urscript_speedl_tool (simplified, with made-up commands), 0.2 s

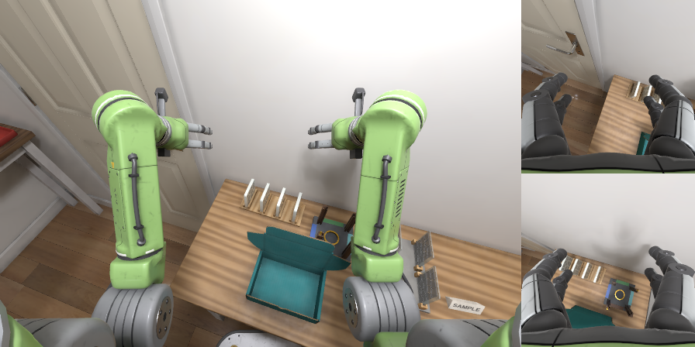R 197 425 449, 0 75 66, 100 1 0, 118, tips 18 -67 146, 18 67 147, -18 67 147, -18 -67 147. L -203 423 449, 0 75 66, 100 0 0, 118, tips 18 67 147, 18 -67 147, -18 -67 147, -18 67 147. Base. Head 0 52. Camera 1658, 0 78 62, 100 0 0

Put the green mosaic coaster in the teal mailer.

right: speedl(in_tool([0.000, -0.002, -0.001, 0.00, 0.00, 0.00]), a=5)
right: rq_move(16)
right: set_thumb([0.000, 0.000, 0.000])
right: set_index([0.000, 0.000, 0.000])
right: set_middle([0.000, 0.000, 0.000])
right: set_ring([0.000, 0.000, 0.000])
left: speedl(in_tool([0.000, -0.002, 0.000, 0.00, 0.00, 0.00]), a=5)
left: rq_move(16)
left: set_thumb([0.000, 0.000, 0.000])
left: set_index([0.000, 0.000, 0.000])
left: set_middle([0.000, 0.000, 0.000])
left: set_ring([0.000, 0.000, 0.000])
set_base([0.023, -0.089, 0.06])
set_head([0.00, 0.00])
